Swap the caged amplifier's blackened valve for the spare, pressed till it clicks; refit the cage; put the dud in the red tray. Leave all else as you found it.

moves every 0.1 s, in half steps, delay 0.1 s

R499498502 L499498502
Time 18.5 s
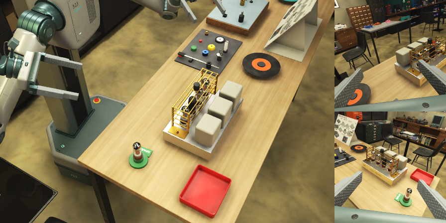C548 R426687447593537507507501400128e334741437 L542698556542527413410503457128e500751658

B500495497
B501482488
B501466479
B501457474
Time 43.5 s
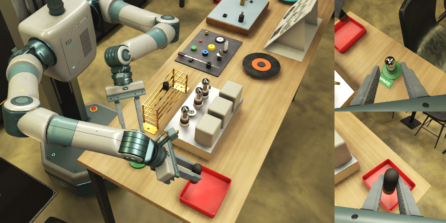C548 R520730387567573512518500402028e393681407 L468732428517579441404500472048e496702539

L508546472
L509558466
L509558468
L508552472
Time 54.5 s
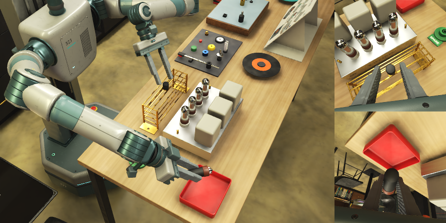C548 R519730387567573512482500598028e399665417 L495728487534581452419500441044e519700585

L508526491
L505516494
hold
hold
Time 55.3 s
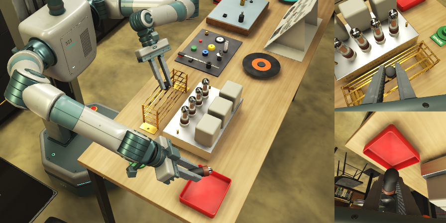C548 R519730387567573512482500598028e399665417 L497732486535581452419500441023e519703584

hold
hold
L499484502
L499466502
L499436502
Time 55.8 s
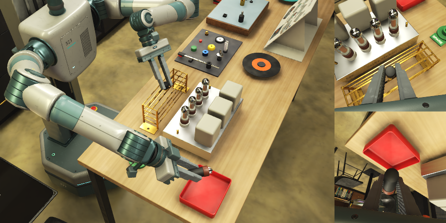C548 R520730387567573512482500598028e399665417 L497730485534581452419500441023e519702584

L499410502
L499386504e485426498
L501374504498500499500
L506370500
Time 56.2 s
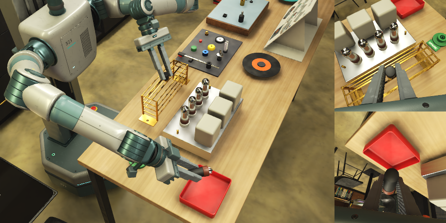C548 R519730387567573512482500598028e399665417 L497714486534581453419500441023e517691583

L515374493
L534386480
L555404467
L578432454
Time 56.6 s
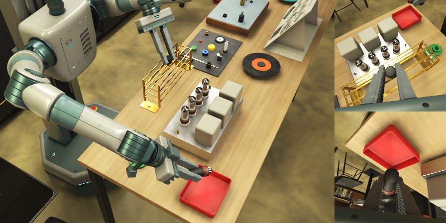C548 R519730387567573512482500598028e399665417 L502695482534581452419500442023e513680581

L592458445
L597482442
L592496445
L575500457
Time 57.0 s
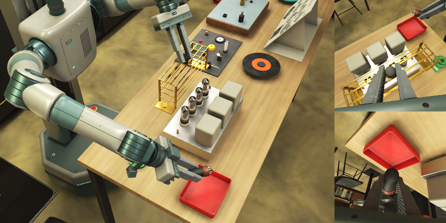C548 R520730387567573512482500598028e399665417 L518690473534581452419500442023e511678576

L553502469
L531500485
hold
hold
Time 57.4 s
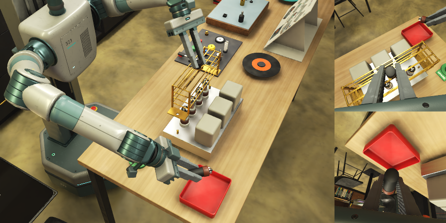C548 R519730387567573512482500598028e399664417 L525690468534581452419500441023e510679574

hold
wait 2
L499512504
L499530504
L499554504
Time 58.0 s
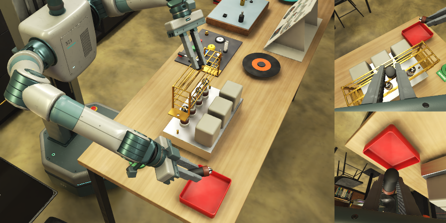C548 R519730387567573512482500598028e399665417 L525693468535580452419500441023e511681574

L497570505
L497580505
L497578505
L499566504
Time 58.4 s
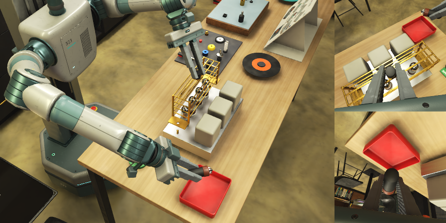C548 R520730387567573512482500598028e399665417 L525706468535580452419500441023e514689576

L497548503
L497534503
L497528505
L499528504
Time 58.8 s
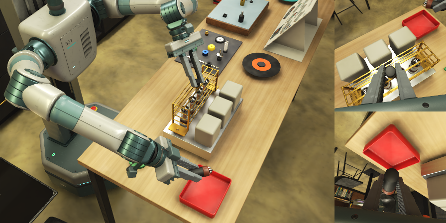C548 R519730387567573512482500598028e399665417 L525714468535580452419500441023e516694577

L499524504
L499516502
hold
hold
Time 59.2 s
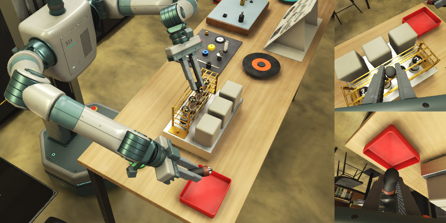C548 R519730387567573512482500598028e399665417 L525717468535580452419500441023e516696578

hold
hold
L499504502501500502527
hold
hold
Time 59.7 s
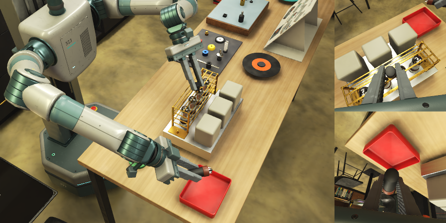C548 R519730387567573512482500598028e399665417 L525717468535580452419500441044e516696578

L499498502500500500500
R501502504501502502500
R506516505499504502500
R512536505499508504500e528518502 L495492506
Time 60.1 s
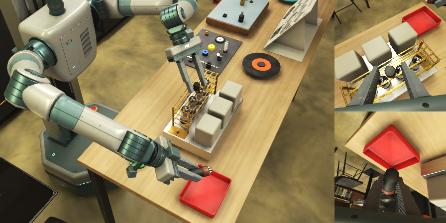C548 R520731387567573512482500598028e400665417 L525717468534581452419500441050e516696578

R521560506500512506500e533532498 L493480512
R527576507500516508500e539546492 L485460525500500500540
R529588508498516509500e543558489 L480440544500500500540
R528584508498516509500e538562489 L477426563500500500540
